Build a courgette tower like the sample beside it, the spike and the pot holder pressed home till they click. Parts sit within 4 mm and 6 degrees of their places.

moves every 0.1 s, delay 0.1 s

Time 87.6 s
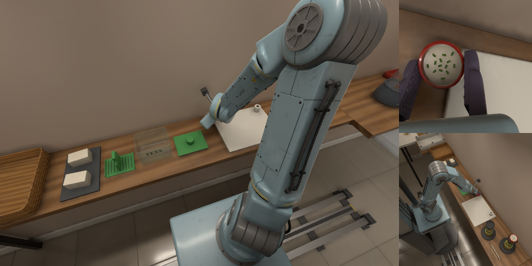C551 R515634386491576564569459559046e546526318

hold
hold
R501490500
R504480500
R514473499500501501500
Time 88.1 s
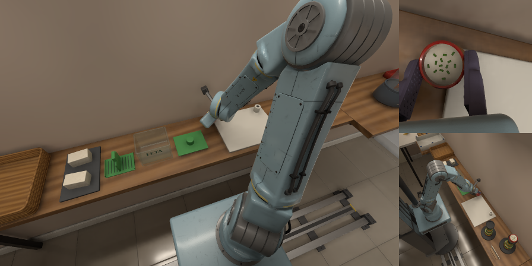C551 R515630386490576564569458559046e544524313

R524473499500502502500
R525478499500502503500
R522484500500502504500
R521487501500503504500
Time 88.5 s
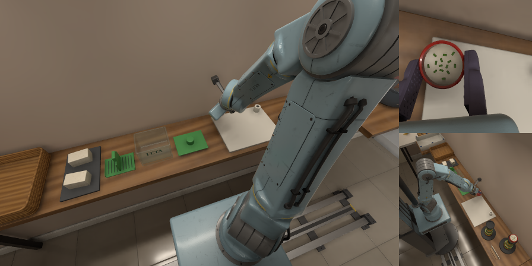C551 R525620385489576564573462557046e546520301

R521487499500503504500
R520488499500503504500
R522489500500504504500
R521489501501504504500
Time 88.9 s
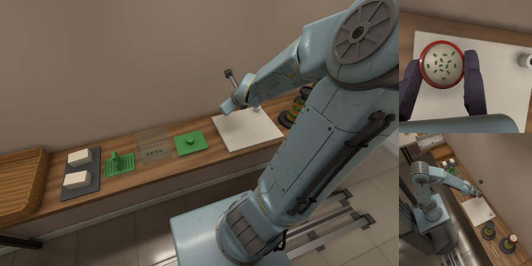C551 R534615385488575565578467553046e551519295

R521489500501504504500
R524488500500504505500
R530486500499505506500
R535485500500506506500
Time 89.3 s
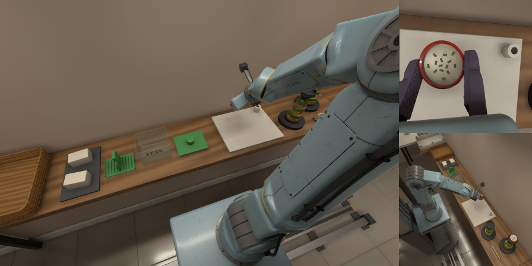C551 R544610385487574566582472549046e557520291

R540484499500507507500
R546482500499508509500e521505483
R549481500499508509500e521506486
R549482500499508508500
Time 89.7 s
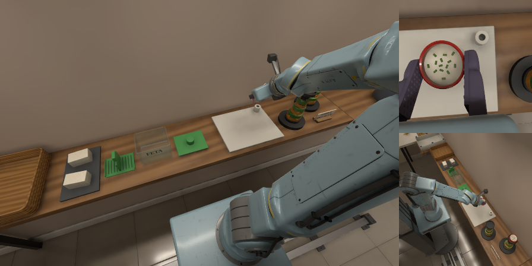C551 R562602385485573567590482539046e565521283

R550483500498508509500
R550485500498508509500
R549486500498508507500
R548487500498506505500e518508500
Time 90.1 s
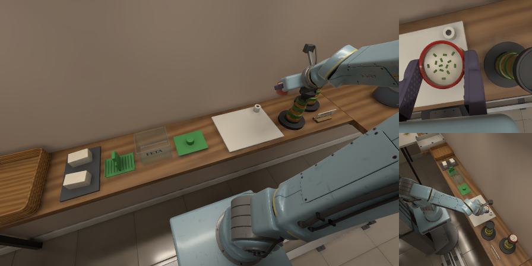C551 R584595385484573566596496528046e572523280

R540490500499503503500
R530494499
R516497500500501500500
hold
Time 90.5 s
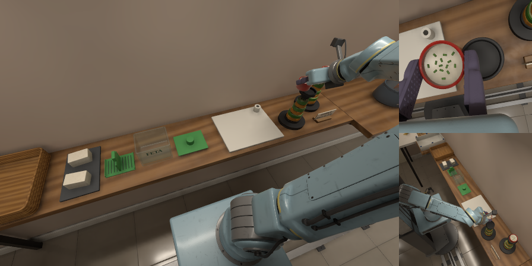C551 R600591385484573566597500524046e579526280

hold
hold
hold
R510500502
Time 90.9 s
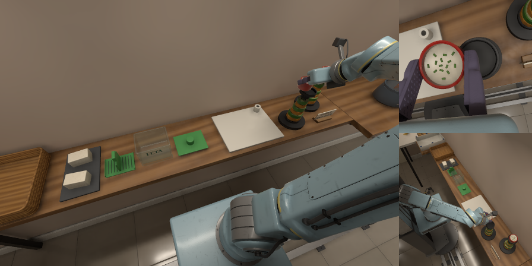C551 R600591385484573566597500524046e579527280

R518500504
R519504504
R513508503
R507510502
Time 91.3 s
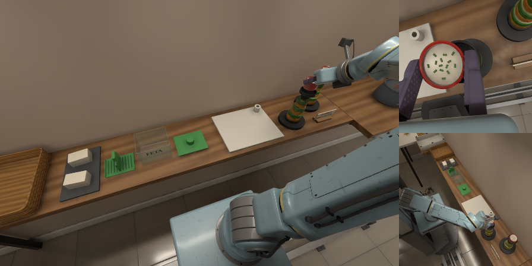C551 R608593386484573566597500524046e584530282

R503510500
R500510500
R500509500
R500506500
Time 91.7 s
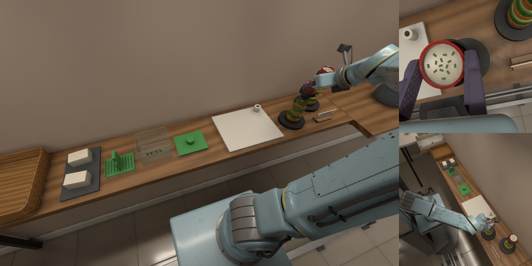C551 R608597387484573566597500524046e586531283

hold
hold
R500500500500500500512
hold
hold
